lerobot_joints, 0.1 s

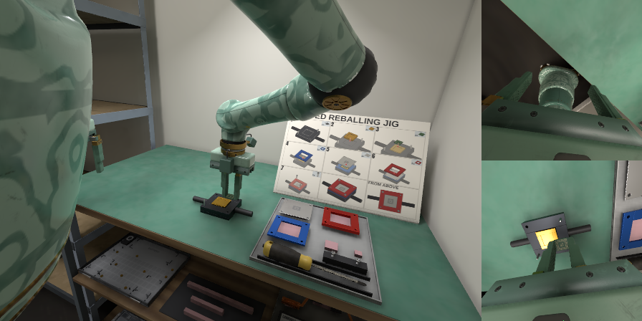R joints 40 56 -65 92 86 -84 88, 399 -352 880, -1 1 -100, -48 -87 0, 25. L joints 47 14 -65 92 89 -123 106, 408 45 952, 0 0 -100, 0 -100 0, 110. Torso joints 465. Base. Camera -174 -303 1190, 93 -12 -35, -11 -99 5
{"right_j1.pos": 39.8, "right_j2.pos": 55.7, "right_j3.pos": -65.1, "right_j4.pos": 91.7, "right_j5.pos": 86.0, "right_j6.pos": -84.1, "right_j7.pos": 87.5, "right_grip.pos": 22, "left_j1.pos": 46.8, "left_j2.pos": 14.2, "left_j3.pos": -64.5, "left_j4.pos": 91.6, "left_j5.pos": 88.6, "left_j6.pos": -123.5, "left_j7.pos": 106.3, "left_grip.pos": 100, "t1.pos": 464.6, "forward.pos": 0.0, "left.pos": 0.0, "turn_left.pos": 0.0}

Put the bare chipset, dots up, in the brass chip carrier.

{"right_j1.pos": 41.3, "right_j2.pos": 51.8, "right_j3.pos": -65.6, "right_j4.pos": 89.6, "right_j5.pos": 85.0, "right_j6.pos": -85.7, "right_j7.pos": 89.1, "right_grip.pos": 21, "left_j1.pos": 46.8, "left_j2.pos": 14.2, "left_j3.pos": -64.5, "left_j4.pos": 91.7, "left_j5.pos": 88.6, "left_j6.pos": -123.5, "left_j7.pos": 106.3, "left_grip.pos": 100, "t1.pos": 464.7, "forward.pos": 0.0, "left.pos": 0.0, "turn_left.pos": 0.0}
